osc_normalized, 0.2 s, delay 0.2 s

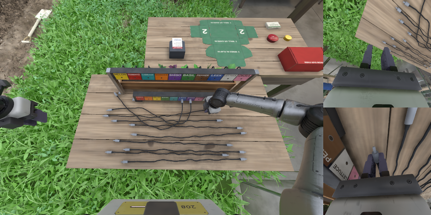R 473 -294 45, 0 0 -100, -99 -13 0, 12. L 330 450 333, 0 0 -100, 34 -94 0, 25. Base. Head 0 69. Camera 216 0 739, 36 0 -93, 0 -100 0

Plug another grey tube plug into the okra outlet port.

[-0.022, 0.024, -0.003, 0.000, -0.002, 0.215, 1.00, 0.000, 0.000, 0.000, 0.000, 0.000, 0.000, 0.47, 0.000, 0.000, 0.000, 0.000, 0.000]
